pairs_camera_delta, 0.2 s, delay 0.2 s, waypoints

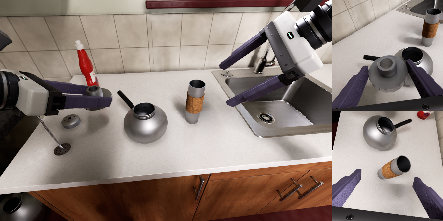R 168 -76 410, -55 38 74, 1 -89 46, 112. L -193 -40 414, 47 -3 88, 82 38 -42, 81. Base. Camera 418, 0 -75 -66

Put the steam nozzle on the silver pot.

R: position x=-58 y=+0 z=+45 rotation rx=+3.9 ry=-1.5 rz=-18.0 | L: position x=+26 y=+41 z=-1 rotation rx=-0.6 ry=+2.2 rz=+1.3 grip=-10 | base forward=+1 left=+0 turn_left=-0.1
